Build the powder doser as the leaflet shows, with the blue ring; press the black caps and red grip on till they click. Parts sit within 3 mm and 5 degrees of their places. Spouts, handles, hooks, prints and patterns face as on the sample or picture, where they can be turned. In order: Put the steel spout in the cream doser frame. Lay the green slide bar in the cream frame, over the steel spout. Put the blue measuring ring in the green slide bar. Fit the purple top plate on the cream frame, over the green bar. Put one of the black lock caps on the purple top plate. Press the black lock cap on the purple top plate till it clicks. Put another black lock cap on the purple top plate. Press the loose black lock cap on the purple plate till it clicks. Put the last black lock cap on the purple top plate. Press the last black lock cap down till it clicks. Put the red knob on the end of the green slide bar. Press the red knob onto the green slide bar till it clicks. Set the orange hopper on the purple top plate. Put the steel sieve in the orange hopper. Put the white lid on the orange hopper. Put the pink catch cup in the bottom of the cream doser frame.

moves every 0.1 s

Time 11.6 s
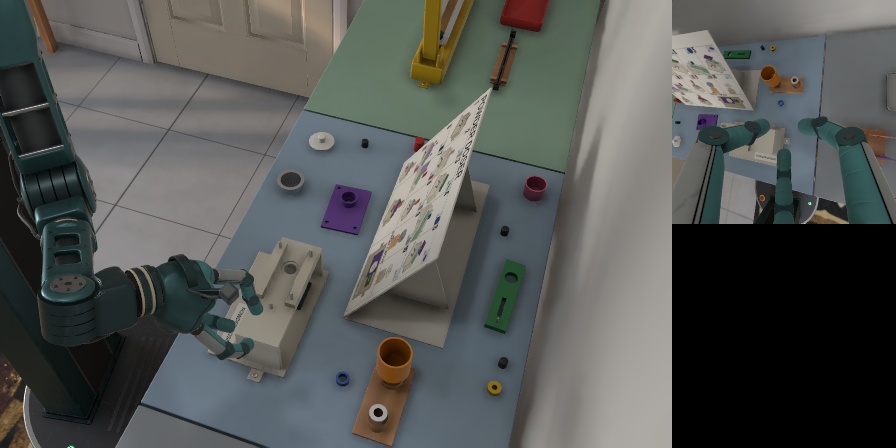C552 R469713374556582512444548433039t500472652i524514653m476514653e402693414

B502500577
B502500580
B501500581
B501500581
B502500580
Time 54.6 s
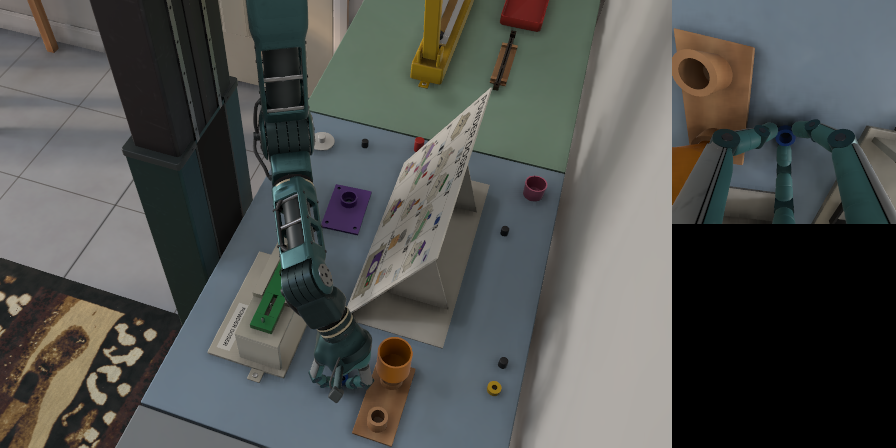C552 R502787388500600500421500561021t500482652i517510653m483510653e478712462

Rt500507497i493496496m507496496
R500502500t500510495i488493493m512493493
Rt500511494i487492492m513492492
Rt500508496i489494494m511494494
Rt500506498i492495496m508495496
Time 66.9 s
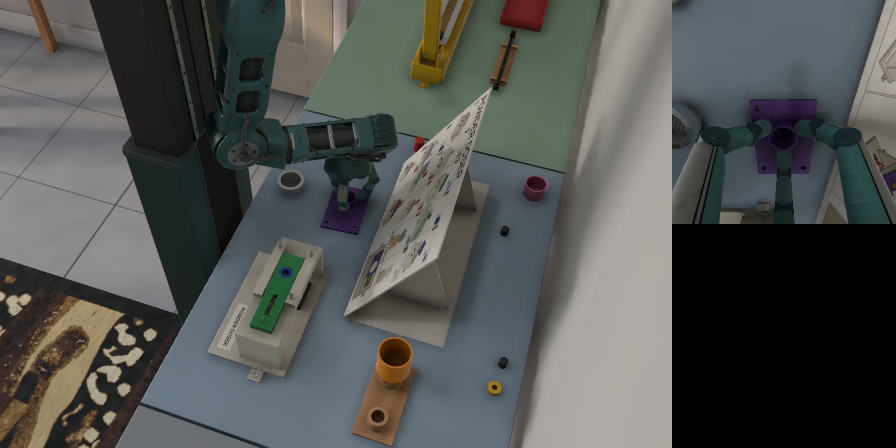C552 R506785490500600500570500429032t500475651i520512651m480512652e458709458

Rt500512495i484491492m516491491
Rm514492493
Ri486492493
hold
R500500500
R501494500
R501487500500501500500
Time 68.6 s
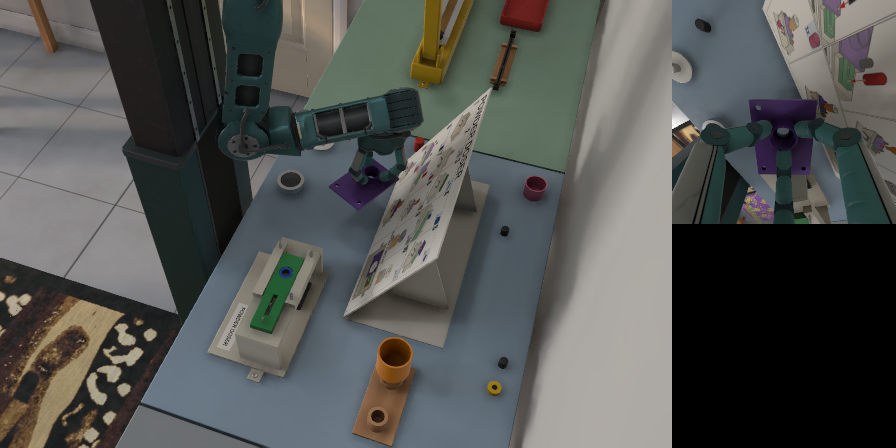C552 R518759484491600501522503402030t500475651i520511651m480511651e461710464

R513484492498519503500
R512485492498518503500
R512485491498518503500
R511485490498518502500
R510487488497518502500
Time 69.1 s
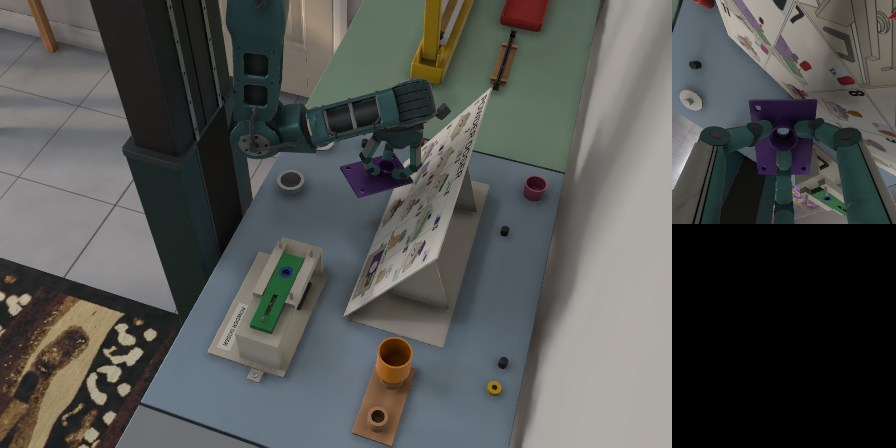C552 R524750479486599502487500401030t500475651i520511651m480511651e467711465

R509487487497518502500
R507488485497518501500
R505489484496518500500
R503490482496518500500i487491494m513491493
R502490481497518500500i487491494m513491493
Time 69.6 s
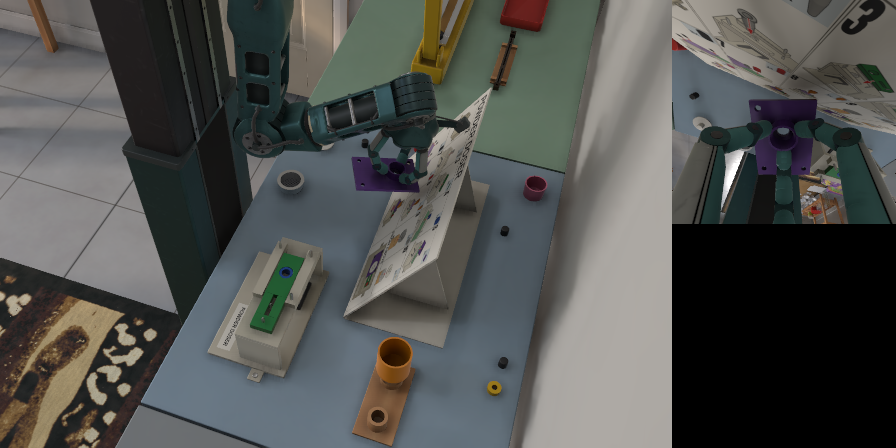C552 R527743472484599501458494410030t500475651i520511651m480511651e469711466

R501492479497519499500i487491494m513491493
R500493478496518498500i487491493m513491493
R497494476496518498500i487491493m513491493
R496494474497518498500i487491493m513491493
R495496472497518497500i487491493m513491493
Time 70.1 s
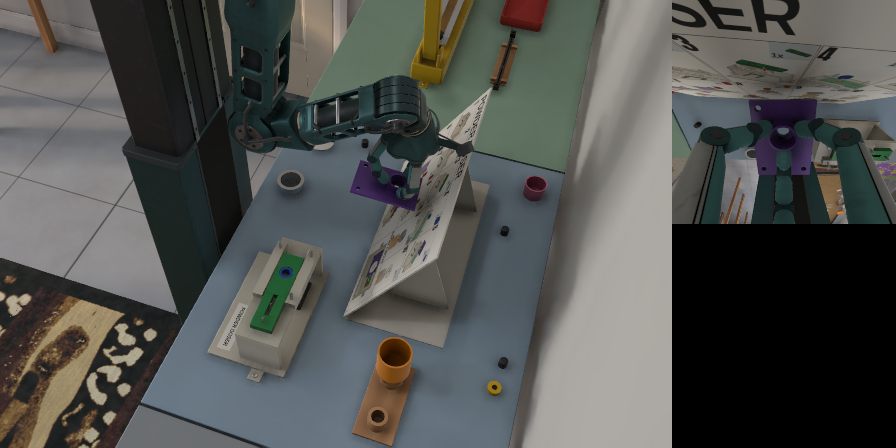C552 R527738458488599501427492432030t500475651i520511651m480511651e467711469

R493497471497518496500i487491493m513491493
R491498470497517496500i487491493m513491493
R489499468497517496500i487491494m513491493
R487500466497517495500i487491494m513490493
R486501466497518494500i487491494m513490493
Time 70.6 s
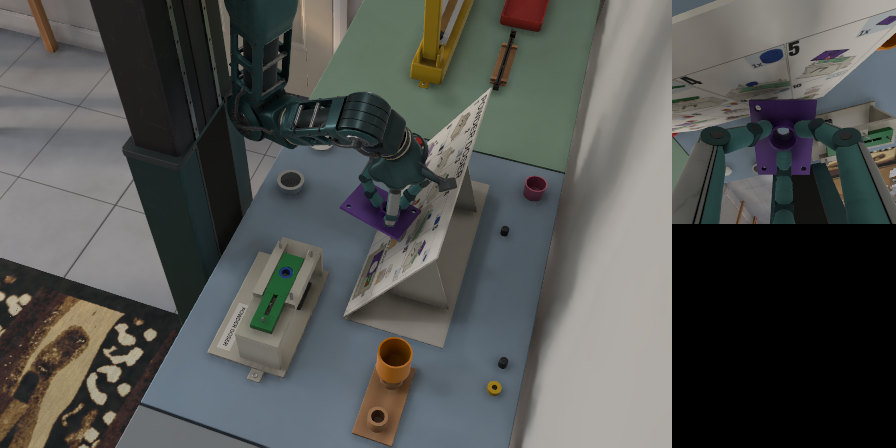C552 R522737443495600500410495458030t500475651i520511651m480511651e467710476

R486502467498518495500i487491493m513490493
R485502469499517495500i487491493m513490493
R484502471499517495500i487491493m513490493
R483502474499518496500i487491493m513490493
R482503477500518497500i487491493m513490493
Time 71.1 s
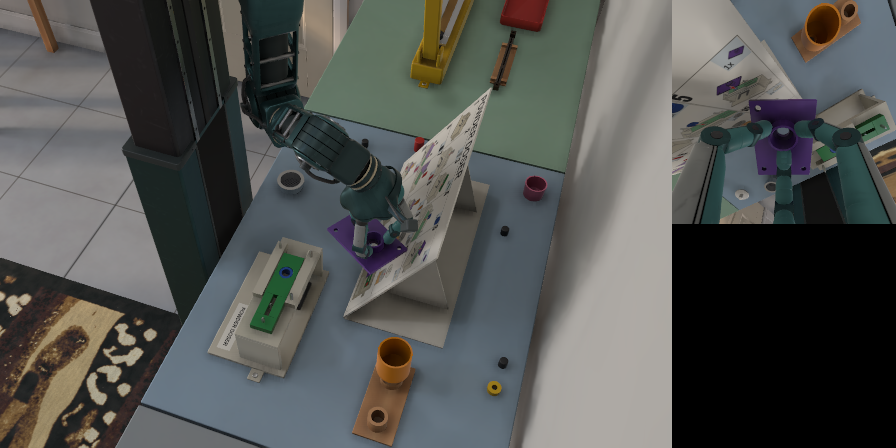C552 R513737425506600498400506493030t500475651i520511651m480511651e472710481

R481503479500518497500i487491493m513490493
R480503482501518498500i488491493m513490493
R478504486501519498500i488491493m513490493
R477505490501519499500i488491493m513490493
R476505495502518500500i488491494m513490493
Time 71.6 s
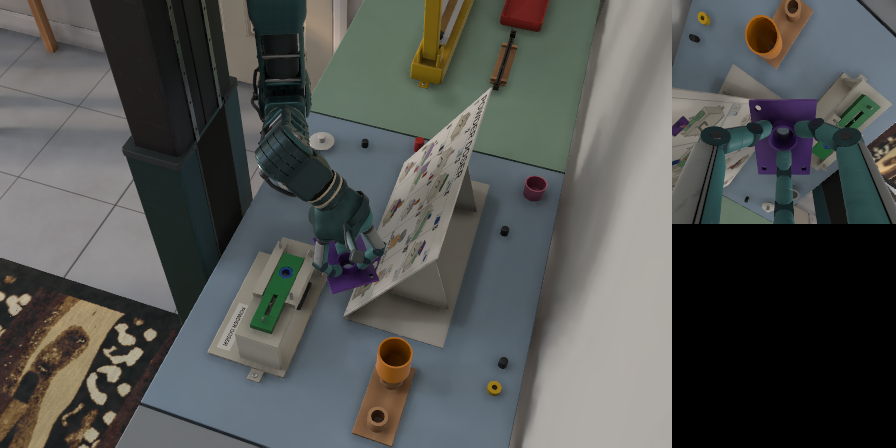C552 R502739416510599497404510528030t500475651i520511651m480511651e477709484

R474505500502518502500i488491494m513490493
R472506505502518503500i488491494m513490493
R471507509502518503500i488490494m513490493
R471508511502518503500i488490494m513490493
R474509512501516504500i488490494m513490493
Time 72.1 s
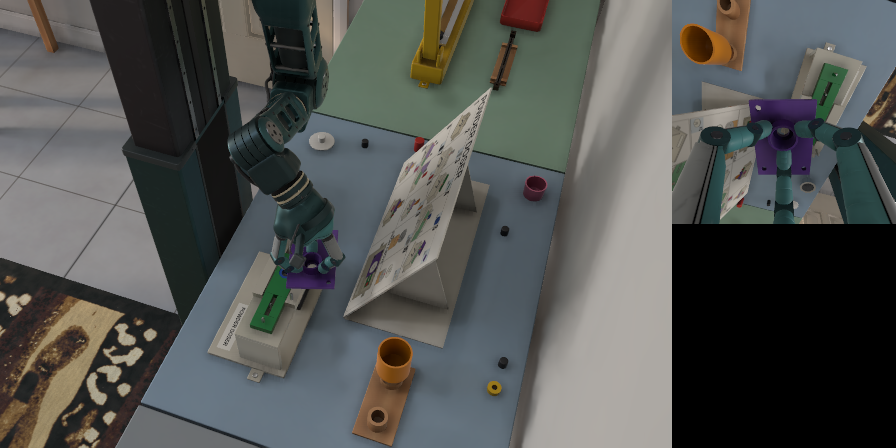C552 R487742419506600499419505558030t500475651i520511651m480511651e485707491

R477511511501514504500i488490493m512490493
R480514508501512503500i488490493m512490493
R482516507501510502500i488490493m512490493
R487516505501508502500i488490494m513490493
R492516503501505502500i488490494m512490493
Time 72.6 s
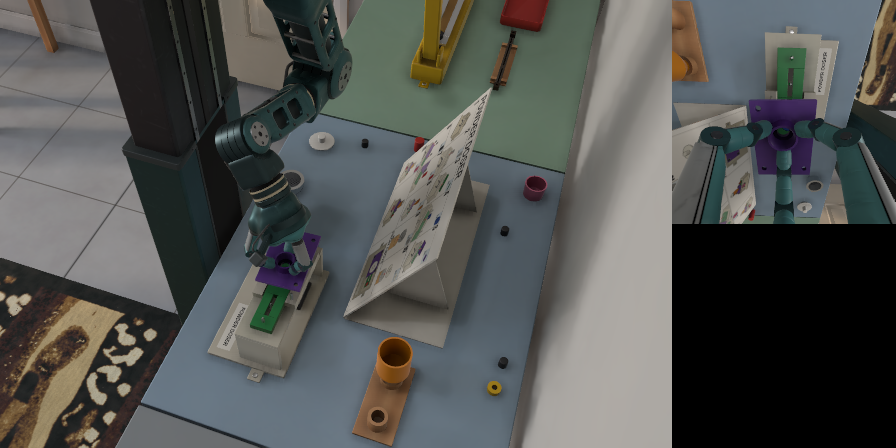C552 R477748424501600499432501574030t500475651i520511651m480511651e494705495

R496513502i488490494m512489493
R498508501500501500500i488490494m512489493
R500504500i488490494m512489493
Ri488490493m512489493
R500501500500500501500i488490493m512489493
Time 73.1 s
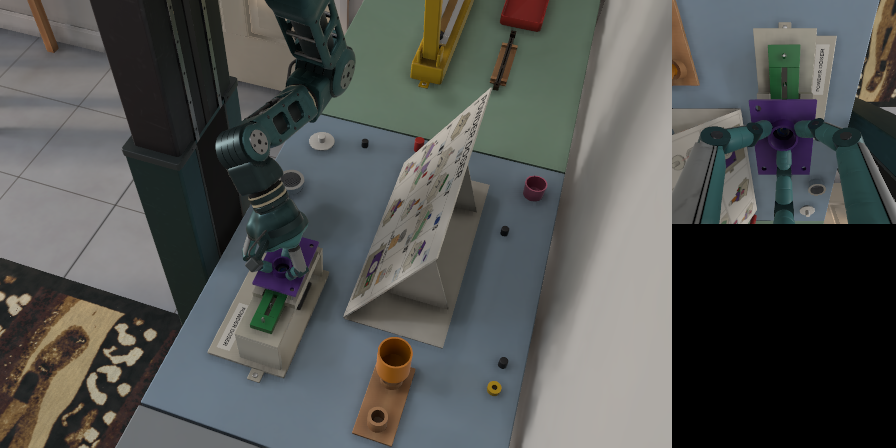C552 R476752424500600500435500576030t500475651i520511651m480511651e495704495

Ri488490493m512489493
Ri488490494m512489493
Ri488490494m512489493
Ri488490494m512489493
Ri488490494m512489493
Ri488490494m512489493
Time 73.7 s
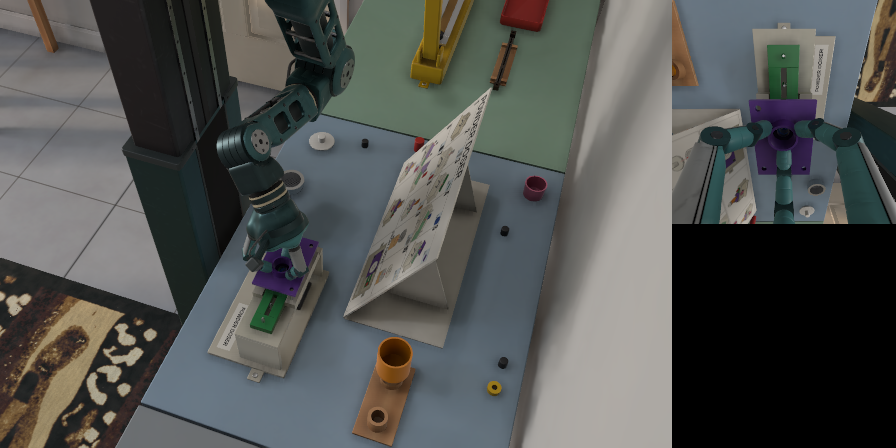C552 R475752424500600500435500576030t500475651i520511651m480511651e494704496

R499505500499500499500i488490493m512489493
R499510500499501498500i488490493m512489493
R499512500i488490493m512489493
R500511500i488490494m512489493
R500510500i488490494m512489493
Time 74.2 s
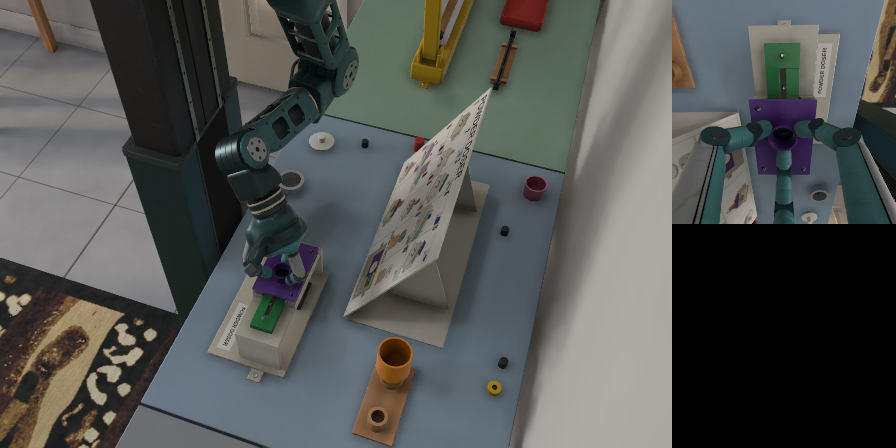C552 R475757424501600499436501577030t500475651i520511651m480511651e496704495

R500509500i488490494m512489493
R500506500i488489494m512489493
Ri488489494m512489493
Ri488489493m512489493
Ri488489493m512489493
Rt500509497i491492495m509491495
Rt500503499i497497499m503497499
R500500500t500499500i501500500m499500500
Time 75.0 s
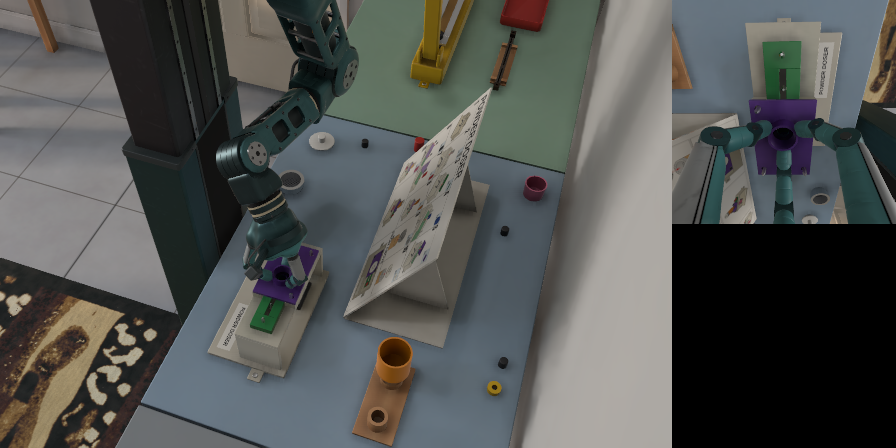C552 R475759424501600499436501577030t500475651i520511651m480511651e496704495

Rt500499500i501501500
R500500500t500498500i501501500m499501500
R500500500t500498500i501501500m499501500
hold
hold
Ri503502500m497501500
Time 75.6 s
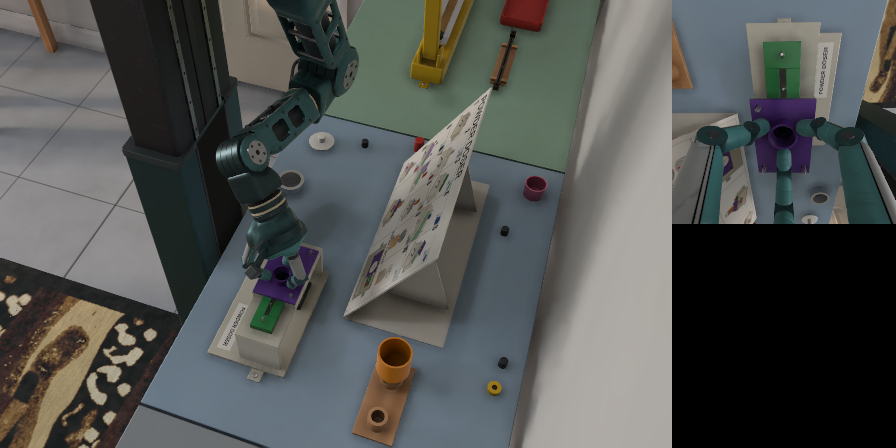C552 R475758424501600499436501577037t500472652i522513652m478513651e496704496

Rt500499501m497502501
Rt500498501i503502501m497502501
Rt500496501i504502501m496502501
hold
R500500500
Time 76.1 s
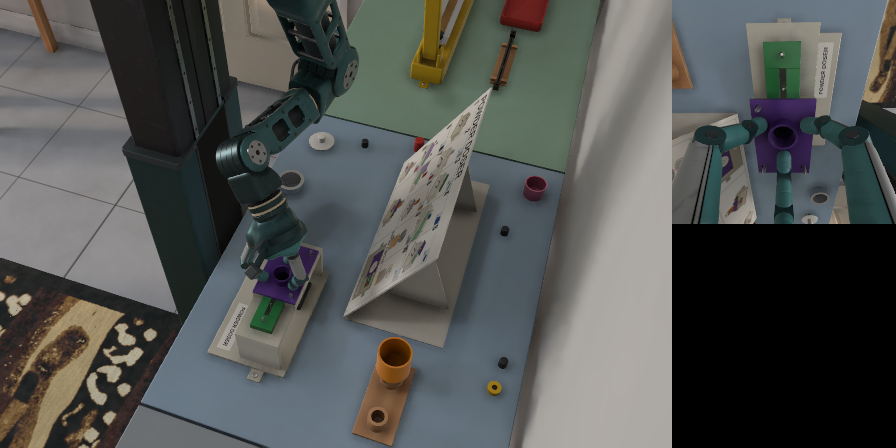C552 R475758424501600499436501577046t500468653i527516652m473516653e496704495

hold
hold
hold
R500497500
R500493500
R503492499500497499500
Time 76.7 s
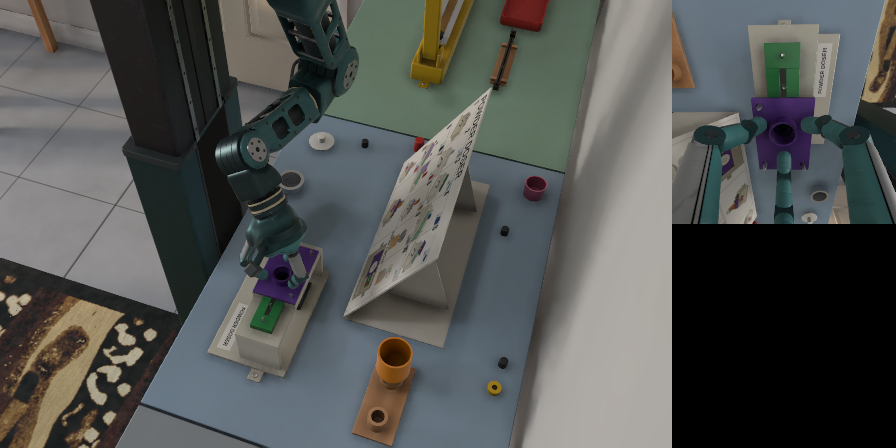C552 R475756424501600499436501577047t500468653i528516653m473516653e496704495

R508492499500492498500
R514491498499487497500
R518490496499484496500t500503500i497499500m503498500
R519490495499483495500t500509500i493496500m507496500
R520491496499482495500t500502499i498499499m502499499
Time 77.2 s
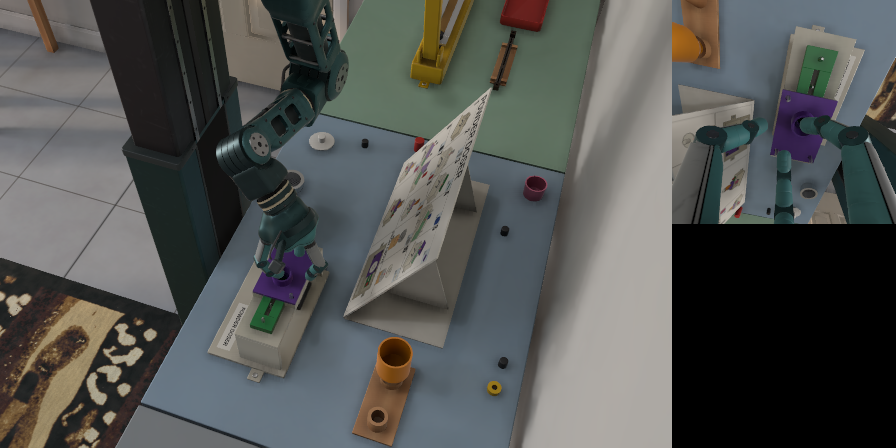C552 R483751423507600499420507559042t500471653i525515653m475514653e491705494

R520491496498482495500t500507498i491495497m508495497
R520491496498482495500t500504500i497498500m503498500
R521491497498482495500t500503501
R522491500498482496500t500503501i499499501m502499501
R523490502498482496500t500503499i495497499m504497499
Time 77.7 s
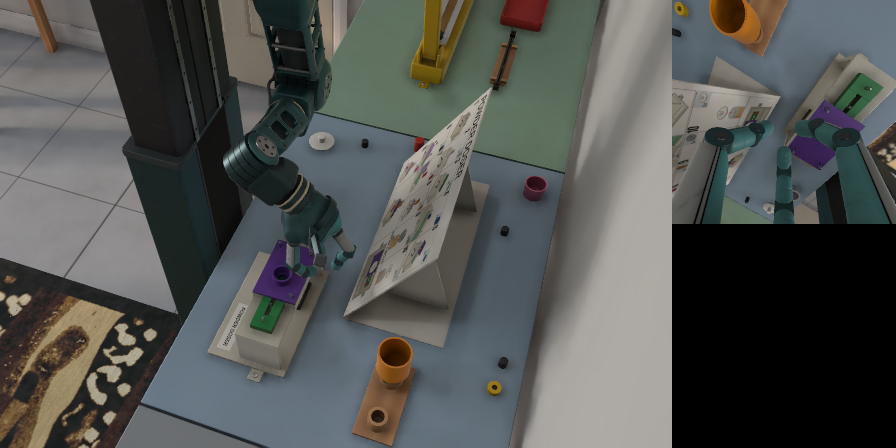C552 R494745421515599499405515529030t500477653i520512652m480511652e484708489

R525490505499482496500t500510496i488493495m512493495
R527490509499482497500t500501500i499499500m501499500
R529490514499482498500t500505499i495497498m505497498
R532489519500482498500t500496502i506503503m494503503
R534489524501482499500
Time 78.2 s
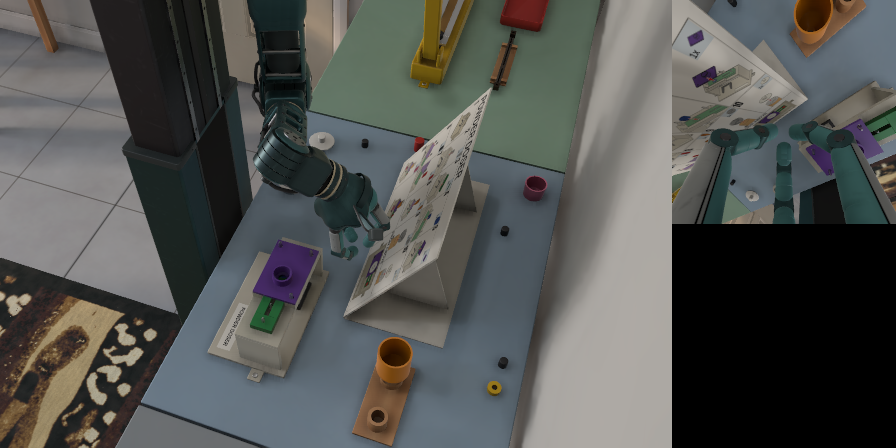C552 R510739427519598503402519495016t500483651i514508650m486508650e476709487

R536489529503482500500
R537489533503482500500
R537490536504484501500
R535491539504485501500
R532494543504485501500
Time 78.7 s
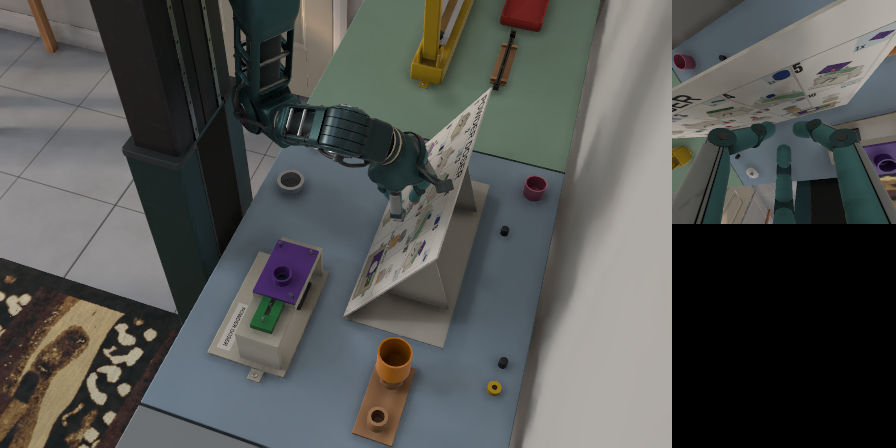C552 R529733446514598514408518465025t500479652i518511652m482510653e467710477

R527497547504485501500
R520500549503484501500
R513503551501484500500
R506507553499484499500
R499510553499485499500
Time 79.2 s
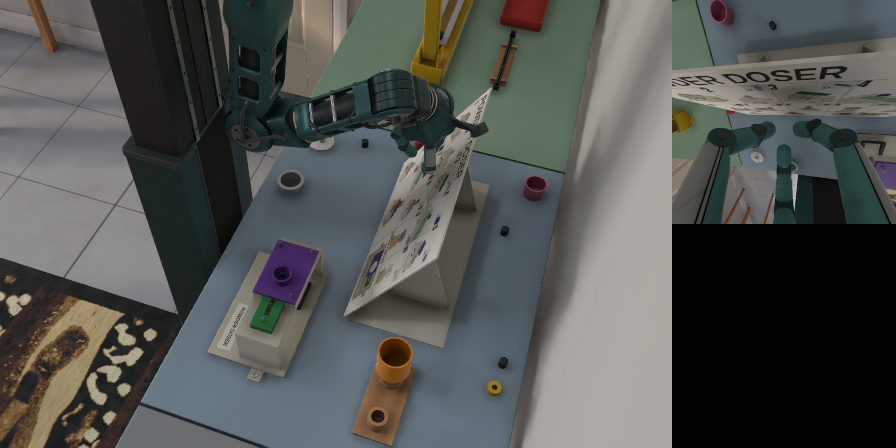C552 R539733473507598519422517440025t500479652i518511652m482510653e465710468

R493513552498486499500
R488516551497486499500
R483518549496487499500
R480519547495488500500
R479521546495488500500
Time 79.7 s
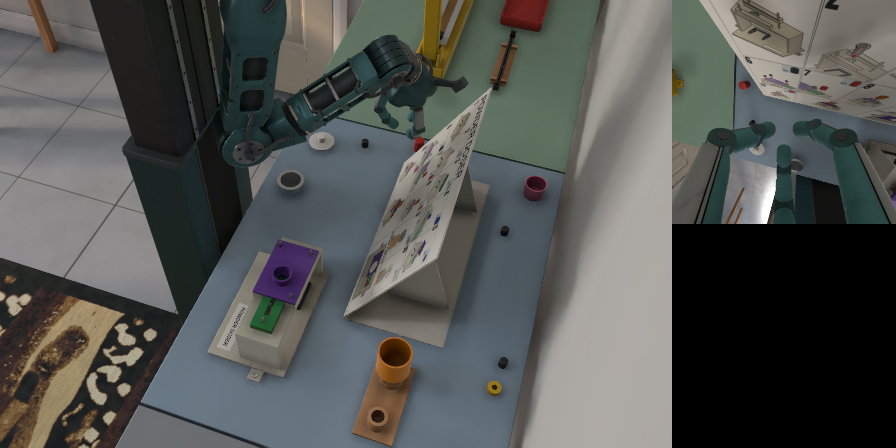C552 R533739498504599513439513422025t500479652i518511652m482510653e461710458

R479523545495488500500
R479527543496489500500
R481531541496490500500
R482535537496491500500
R484538533497491501500
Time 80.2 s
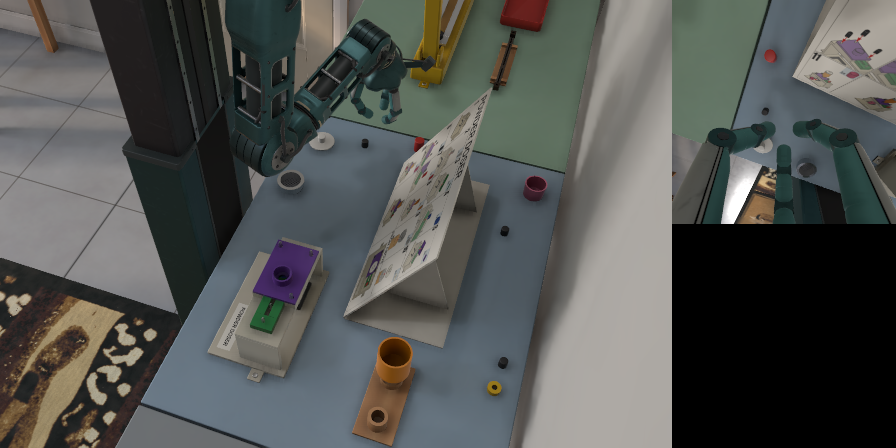C552 R522753521502600504456505410025t500479652i518511652m482510653e470711455

R488539526498493501500
R492538519498495500500
R495536513499497500500
R496532508500498500500
R498526504
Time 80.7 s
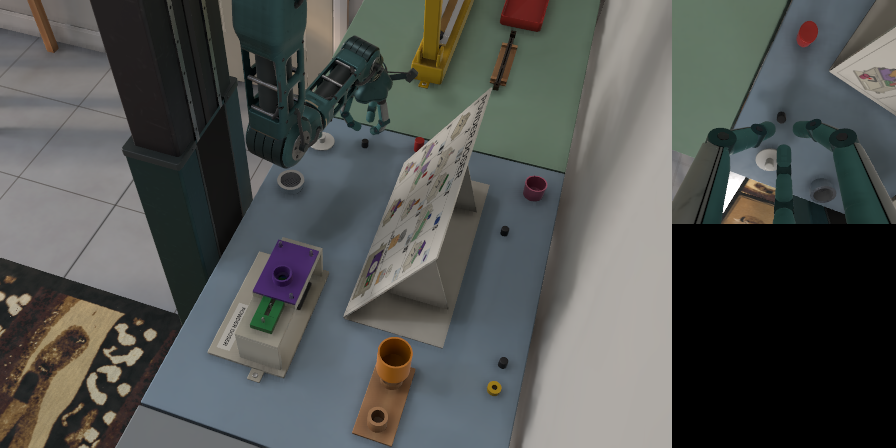C552 R516772532501600500466500406025t500479652i518511652m482510653e475711460

R499520501
R500514500
R500509500
R500504500500500500500
R500502500
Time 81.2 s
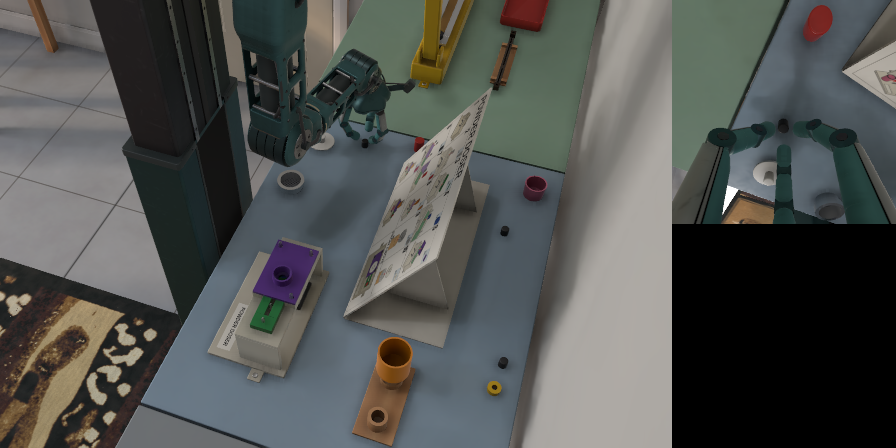C552 R516780533501600500467500406025t500479652i518511652m482510653e476712461

hold
hold
hold
R500508500
R500514500500500501500t500502500i498499500m503499500
R500516500t500508500i496498500m504497500
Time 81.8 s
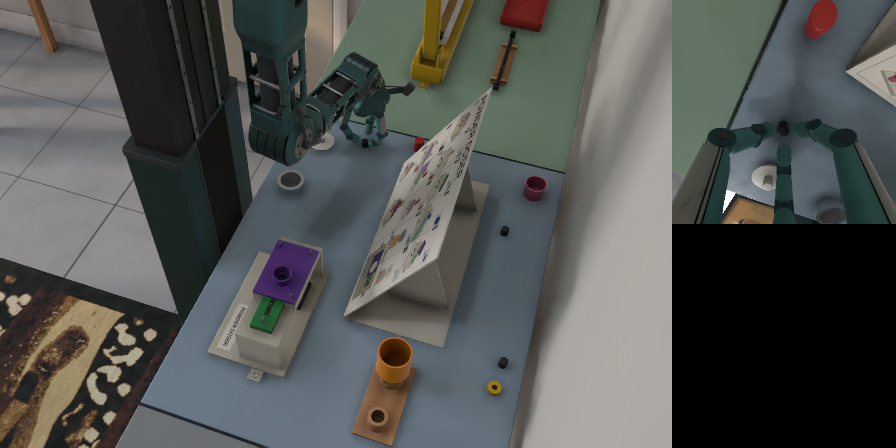C552 R516783533500600500467500406025t500480652i518510653m482510653e476712462

R500515500t500504500i496497500
R500510500t500505500i495497500m505497500
Rt500504500i495497500m505497500
R500501500i495497500
Rt500503498i494497496m506497496
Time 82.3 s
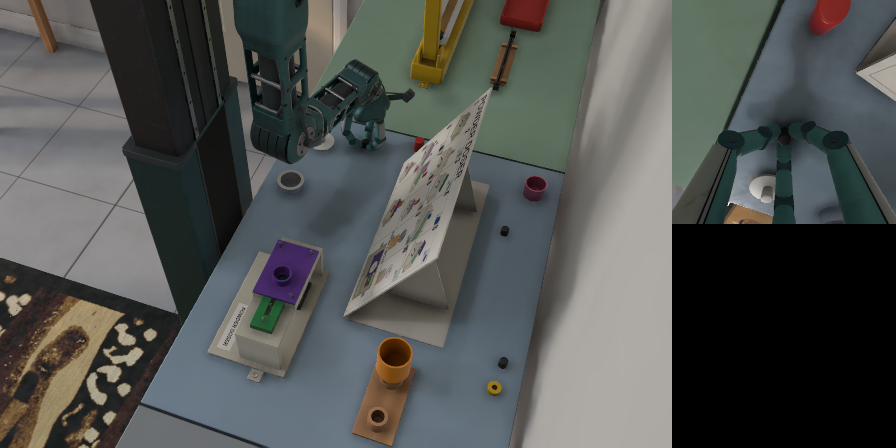C552 R516787533500600500467500406013t500486653i513508654m487507654e477712463

Rt500508495i488493492m512493492
Rt500512493i484491489m516491489
hold
Ri486492491m514492491
hold
